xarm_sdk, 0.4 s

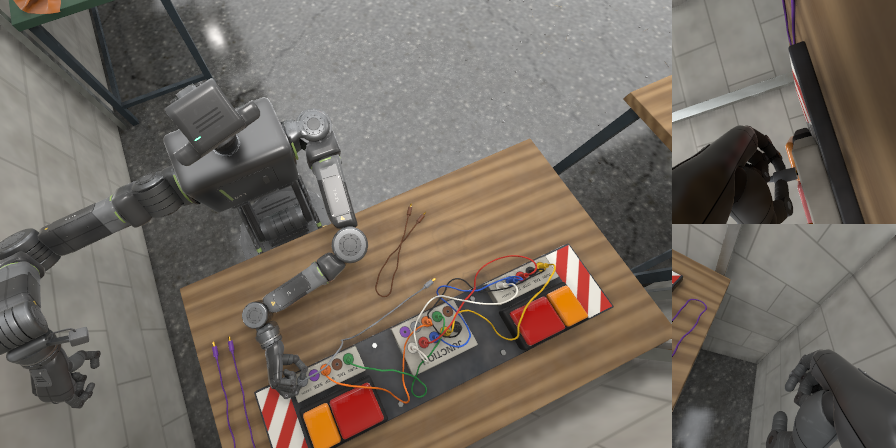R 421 -469 1042, 0 0 -100, 92 -38 0, 15, tips 17 26 107, 17 68 108, 6 43 74, -10 40 66, -22 39 59. L 644 -71 891, 73 62 -30, -68 71 -19, 0, tips 14 -37 105, 19 -58 107, 6 -46 63, -10 -44 55, -22 -42 51. Base. Camera 553 94 1781, -30 9 -95, 41 91 -4
right.set_servo_cartesian([420.8, -469.4, 1042.3, -179.9, 0.0, 67.4])
right.set_gripper_position(130)
right.move_thumb(17.2, 25.9, 106.5)
right.move_index(17.1, 68.0, 107.8)
right.move_middle(6.3, 43.1, 74.3)
right.move_ring(-9.8, 40.1, 66.0)
right.move_little(-21.6, 38.9, 59.4)
left.set_servo_cartesian([644.0, -70.7, 890.9, -148.0, 69.2, -106.0])
left.set_gripper_position(1)
left.move_thumb(13.6, -36.8, 104.9)
left.move_index(18.6, -58.2, 106.8)
left.move_middle(6.5, -45.5, 62.7)
left.move_ring(-10.2, -43.6, 55.4)
left.move_little(-22.0, -41.7, 50.6)
base.move(0.0, 0.0, 0.0)

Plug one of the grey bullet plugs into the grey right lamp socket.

right.set_servo_cartesian([421.3, -469.7, 1042.2, -179.9, 0.1, 67.4])
right.set_gripper_position(131)
right.move_thumb(17.3, 25.3, 106.7)
right.move_index(17.0, 68.0, 107.8)
right.move_middle(6.3, 43.1, 74.2)
right.move_ring(-9.9, 40.1, 65.7)
right.move_little(-21.2, 38.8, 58.5)
left.set_servo_cartesian([644.0, -70.0, 875.2, -145.2, 67.2, -103.7])
left.set_gripper_position(0)
left.move_thumb(21.6, -61.8, 86.9)
left.move_index(24.6, -34.2, 88.7)
left.move_middle(6.5, -45.5, 62.8)
left.move_ring(-10.4, -43.7, 54.8)
left.move_little(-21.5, -41.7, 50.7)
base.move(0.0, 0.1, 0.0)
